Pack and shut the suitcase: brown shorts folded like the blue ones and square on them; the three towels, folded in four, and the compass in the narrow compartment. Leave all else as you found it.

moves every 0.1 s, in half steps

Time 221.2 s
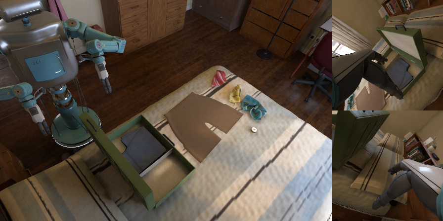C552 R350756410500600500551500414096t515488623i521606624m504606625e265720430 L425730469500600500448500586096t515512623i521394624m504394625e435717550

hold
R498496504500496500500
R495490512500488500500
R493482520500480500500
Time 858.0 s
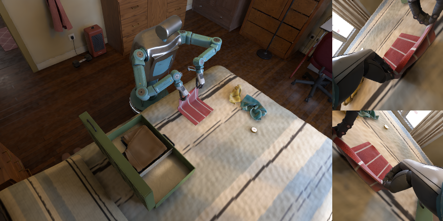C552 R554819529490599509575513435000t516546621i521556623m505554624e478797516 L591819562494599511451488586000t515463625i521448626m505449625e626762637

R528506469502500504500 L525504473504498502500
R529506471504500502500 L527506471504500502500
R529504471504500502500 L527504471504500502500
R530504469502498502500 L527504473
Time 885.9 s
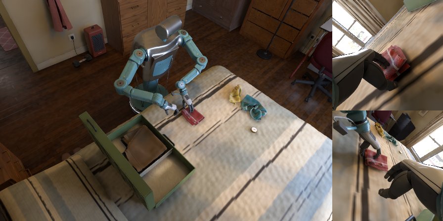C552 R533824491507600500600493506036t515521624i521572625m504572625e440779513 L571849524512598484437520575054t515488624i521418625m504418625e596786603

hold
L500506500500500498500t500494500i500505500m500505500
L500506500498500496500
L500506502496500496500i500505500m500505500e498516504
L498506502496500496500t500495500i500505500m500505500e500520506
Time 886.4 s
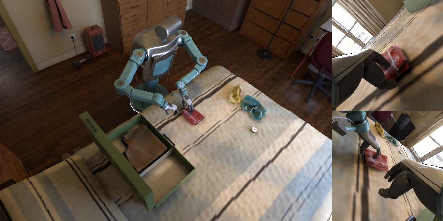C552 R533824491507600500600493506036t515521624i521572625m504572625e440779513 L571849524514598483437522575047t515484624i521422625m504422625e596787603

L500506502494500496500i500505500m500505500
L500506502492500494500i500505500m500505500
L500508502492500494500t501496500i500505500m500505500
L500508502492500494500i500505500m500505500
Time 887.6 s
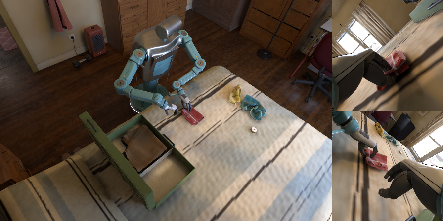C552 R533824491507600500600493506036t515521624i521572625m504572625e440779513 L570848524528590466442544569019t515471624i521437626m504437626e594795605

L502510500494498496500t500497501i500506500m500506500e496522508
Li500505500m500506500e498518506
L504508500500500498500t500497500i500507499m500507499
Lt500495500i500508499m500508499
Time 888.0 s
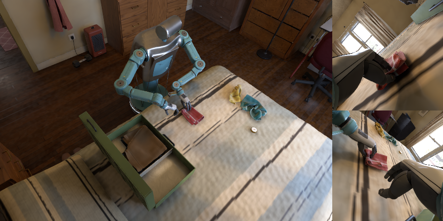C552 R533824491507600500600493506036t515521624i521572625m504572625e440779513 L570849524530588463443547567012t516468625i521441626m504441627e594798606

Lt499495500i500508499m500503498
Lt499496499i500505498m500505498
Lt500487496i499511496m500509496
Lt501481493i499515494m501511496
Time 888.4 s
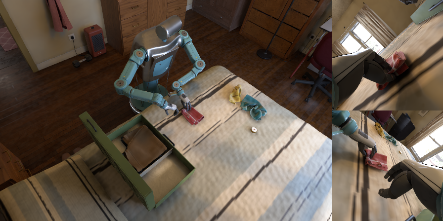C552 R533824491507600500600493506036t515521624i521572625m504572625e440779513 L570849523530588463444548567008t516466625i521444626m504443627e594798606

Lt501480493i498516494m501511496
L502508502m501511495
hold
Li500515494
hold
L502506502
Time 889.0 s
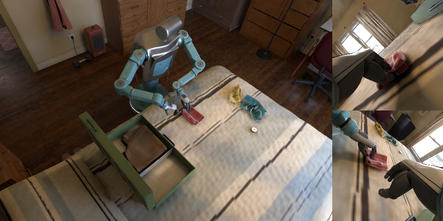C552 R533824491507600500600493506036t515521624i521572625m504572625e440779513 L570849523531588463444548567005t517465624i522445626m505444627e594798606

L502496502
L504484500
L504474500502498502500
L504468498
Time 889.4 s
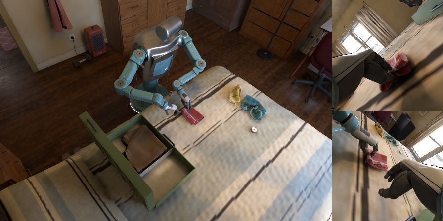C552 R533824491507600500600493506036t515521624i521572625m504572625e440779513 L571846524530588464443547567005t517465624i522445626m505445626e595797606

L504468498502500500500
L502470498502500500500
L502482498
hold
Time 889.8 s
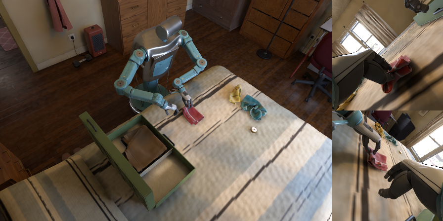C552 R533824491507600500600493506036t515521624i521572625m504572625e440779513 L572840523530589465443546568005t517465624i522445626m505445626e596794605

L500500500
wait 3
R494498500500502500500 L502490498500502500500
R488496501500504500500 L506478494500504500500
R482492503500506498500 L510466491502508502500e518472503
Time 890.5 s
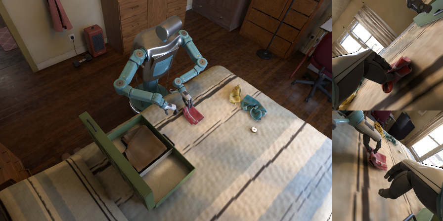C552 R532823491507600500600493505036t515521624i521572625m504572625e438779513 L572838523530589465443546568005t517465624i522445626m505445626e597793606

R478492505500508496500 L515460489502508502500e522466503
R474490505500510496500 L517456487502508502500
R474492505500510498500 L515456487502510502500
R476492503500510498500 L515454487502510502500
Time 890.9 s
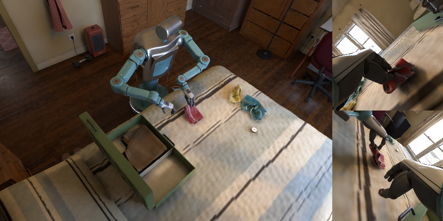C552 R527821492509600499600491498036t515521624i521572625m504572625e432777516 L575829520526590464447544573004t517465624i522445626m505445626e602786607

R476492505500510498500 L515454489502510502500
R476490505500508498500 L512456493502510500500
R478488505500508498500 L508454496502510500500e518466507
R480488505500508498500 L506452498502510500500e516464507
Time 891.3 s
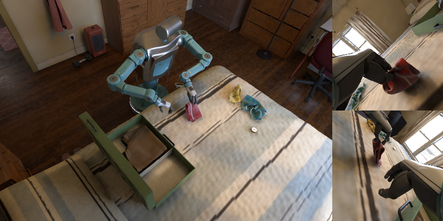C552 R523820493510599499599490492036t515521624i521572625m504572625e426774519 L577821518523590464452543577004t517465624i522445626m505446626e606780608

R480488505500508498500 L506450500502510502500e516468509
R478488505500508498500 L506452502500510502500e515472511
R478488505500508498500 L506452500500508500500
R480488505500508496500 L506452500500508500500
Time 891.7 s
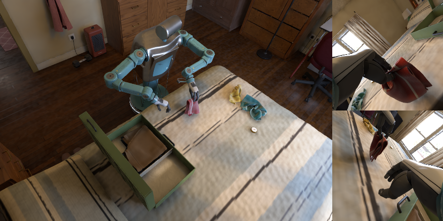C552 R518817494512599498598488486036t515521624i521572625m504572625e421771522 L578810518519591463457542580004t518465624i522445626m505446626e609774610

R480488505500508496500 L506452500502510500500
R480488505500510498500 L504452504502510500500
R480488503500510498500 L498452508500508500500
R480488503500510498500 L496454510500508500500e511470511
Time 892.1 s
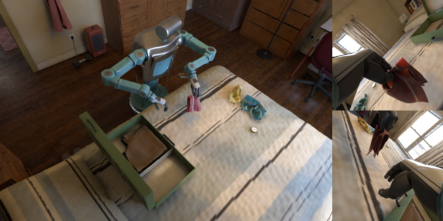C552 R513814495514599497597485479036t515521624i521572625m504572625e416769526 L579799519517591463463541583004t518465624i522445626m505446626e611769612

R480488501500510498500 L496454510500508500500e509468510
R482486501500512498500 L498454510500508500500e509472512
R482486501500510498500 L498454510500508500500e507474510
R484490501498508498500 L498462508500506500500m500508496
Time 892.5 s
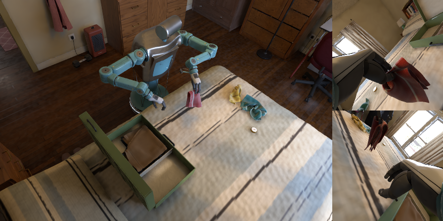C552 R509811495515599495594484471036t515521624i521572625m504572625e412766529 L578789521514591462468541586004t518465624i522445626m505446626e613762615

R488492501500506498500 L498472506500506500500
R494496502500504498500 L498484504
R498498500500502500500 L500494502
hold
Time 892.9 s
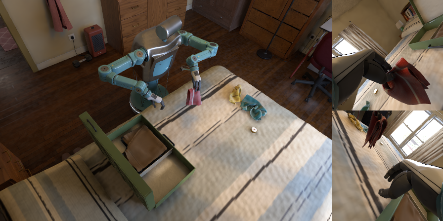C552 R508810496516599495593483468036t515521624i521572625m504572625e410765531 L578785522513591461470541586004t518465624i522445626m504446626e614761616

hold
hold
hold
hold
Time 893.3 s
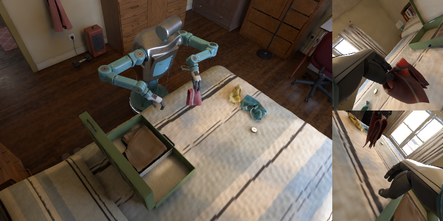C552 R508810496516599495593483468036t515521624i521572625m504572625e410765531 L578785522513591461470541586004t518465624i522445626m504446626e614761616

hold
hold
hold
hold
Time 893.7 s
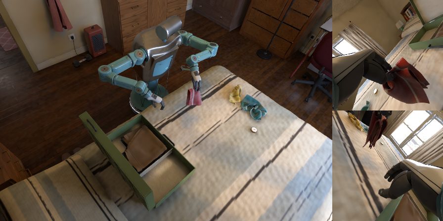C552 R508810496516599495593483468036t515521624i521572625m504572625e410765531 L578785522513591461470541586004t518465624i522445626m504446626e614761616

hold
hold
hold
hold
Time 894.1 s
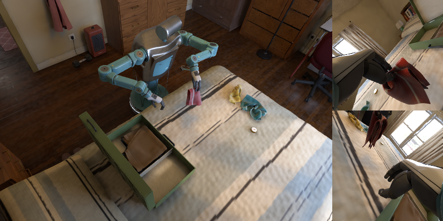C552 R508810496516599495593483468036t515521624i521572625m504572625e410765531 L578785522513591461470541586004t518465624i522445626m504446626e614761616

hold
hold
hold
hold
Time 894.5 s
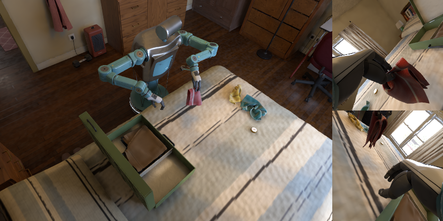C552 R508810496516599495593483468036t515521624i521572625m504572625e410765531 L578785522513591461470541586004t518465624i522445626m504446626e614761616

hold
hold
hold
hold
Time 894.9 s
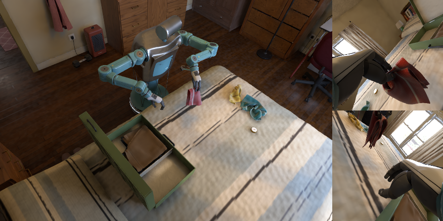C552 R508810496516599495593483468036t515521624i521572625m504572625e410765531 L578785522513591461470541586004t518465624i522445626m504446626e614761616

hold
hold
hold
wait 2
R496498502502506502500 L500498500
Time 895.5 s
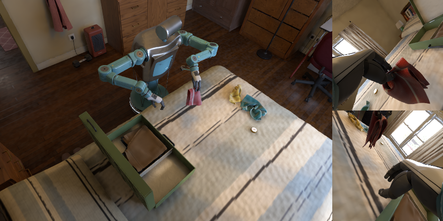C552 R508810496516599495593483468036t515521624i521572625m504572625e410765531 L578785522513591461470541586004t518465624i522445626m504446626e614761616

R490496504504514504500
R482492505506520508500 L500496500
R480490505505524510500 L500494500
R478490505505528510500 L500494502
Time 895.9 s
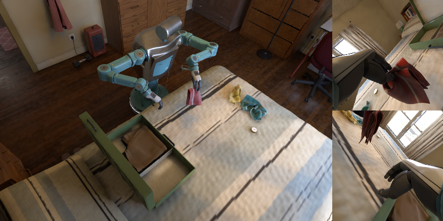C552 R504809497510599496589489455036t515521624i521572625m504572625e409764532 L578784522513591461470541586004t518465624i522445626m504446626e614760616

R478490507507528510500 L500496502
R478490507507528510500 L500496502
R478492505507528512500 L498494500
R478492505507528512500 L498494500
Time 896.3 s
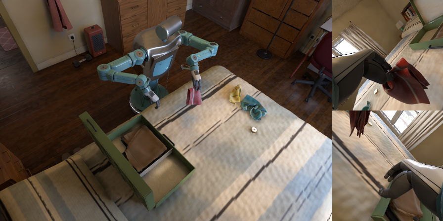C552 R498806498501600501576500435036t515521624i521572625m504572625e409763532 L577783522513591461470541586004t518465624i522445626m504446626e614760616

R478492507507526510500 L500496500
R482492505506522508500 L500496500
R486494503504516508500
R492496502502508504500
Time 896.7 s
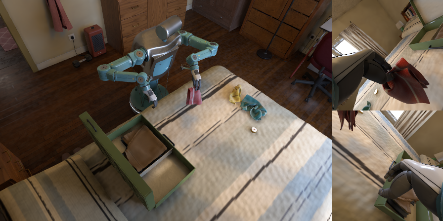C552 R495805499496600505567506426036t515521624i521572625m504572625e410764532 L577783522513591461470541586004t518465624i522445626m504446626e614759616

hold
L500498502
hold
hold
hold
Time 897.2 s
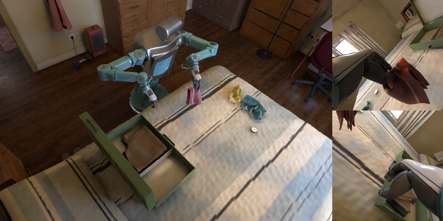C552 R495805499496600505566506425036t515521624i521572625m504572625e409763532 L577782523513591461470541586004t518465624i522445626m504446626e614759616

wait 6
L502500502500498500500
L504500504 B500499499
L506500506 B501497498
L508500508 B501496497
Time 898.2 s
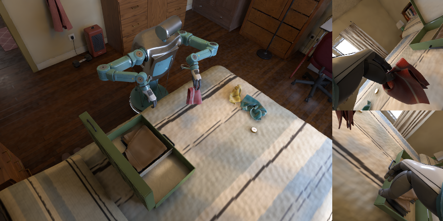C552 R493805499496600505566506425036t515521624i521572625m504572625e409763531 L577782523514591461470541586004t518465624i522445626m504446626e614759615

L511500511 B501496497
L513500513500498500500 B501495497
L515500515 B501494496
L515500517500498500500 B501493495
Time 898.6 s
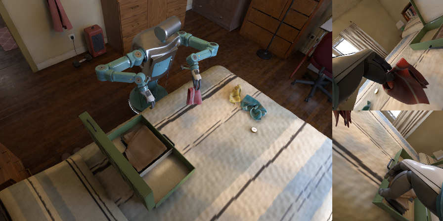C552 R490805497496600505565506424036t515521624i521572625m504572625e406763531 L577782522513591461470541586004t518465624i522445626m504446626e614760615

L519500521500498500500 B501493495
L521500523500498500500e515494525 B502492494
L523500523500496500500 B502491493
L525500525 B502490493
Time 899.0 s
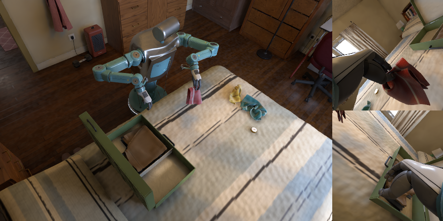C552 R486805494496600505563506423036t515521624i521572625m504572625e402763529 L577782523514591461470541586004t518465624i522445626m504446626e615759615

L527502527502496500500 B502490493
L531500530 B502489492
L530500532500496500500 B503488491
L530498534 B503488491
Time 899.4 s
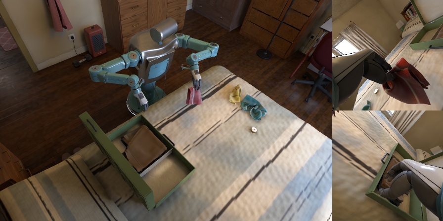C552 R478805490496600505561506421036t515521624i521572625m504572625e396763527 L578783523513591461470541586004t518465624i522445626m504446626e615760614

L532500534500496500500 B503487491
L536500538500496500500e520498543 B502486491
L536500538500496500500e520496547 B503486490
L536498538500496500500 B503486489
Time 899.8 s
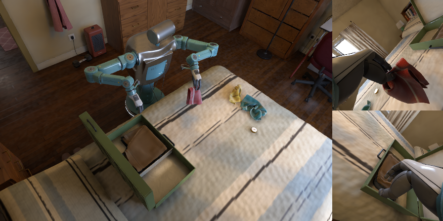C552 R470805485496600505559506419036t515521624i521572625m504572625e389763525 L578783523513591461470541586004t518465624i522445626m504446626e615760615

L538498540500496500500 B503485489
L538500542502496500500 B503485489
L540500542502494500500 B503484489
L542500542500494500500 B503484488
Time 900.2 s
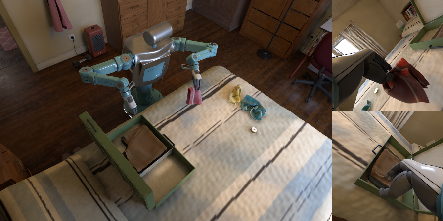C552 R460805480496600505556506418036t515521624i521572625m504572625e380763523 L578783523513591462469540586004t518465624i522445626m504446626e613761616

L542500542500496500500 B503484488
L542500544500496500500e513498567 B503484488
L544500546500494500500 B504483488
L542500546500494500500 B504483488
